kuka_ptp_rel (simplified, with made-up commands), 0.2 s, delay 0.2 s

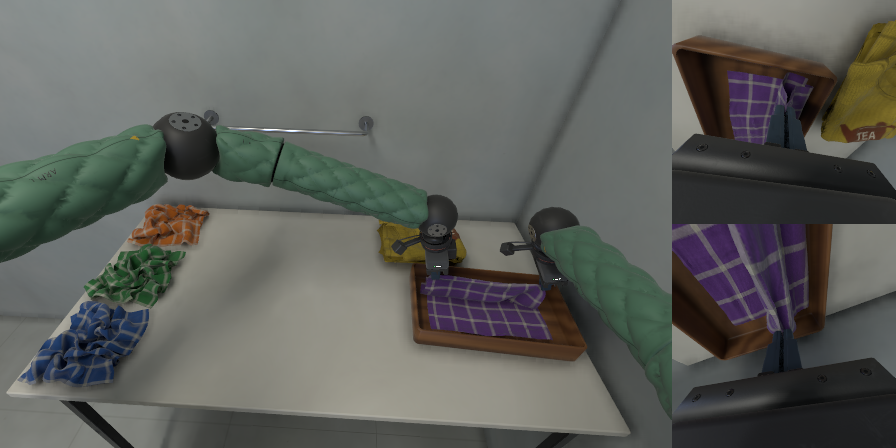R joints 83 47 -96 69 -112 71 -82, 993 -519 111, 24 -27 -93, 92 37 13, 2. L joints 90 -3 -110 65 90 -60 0, 894 -272 112, 20 -14 -97, 92 37 14, 3. Torso joints 707. Base. Camera 264 -315 745, 68 36 -64, 48 -88 2

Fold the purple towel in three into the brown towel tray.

R: PTP_REL {A1 -0.99, A2 1.52, A3 -0.22, A4 1.87, A5 -0.87, A6 -1.53, A7 1.17}
R: GRIP(0.0)
L: PTP_REL {A1 0.21, A2 -0.69, A3 -1.98, A4 1.40, A5 -1.00, A6 1.26, A7 2.69}
L: GRIP(5.4)
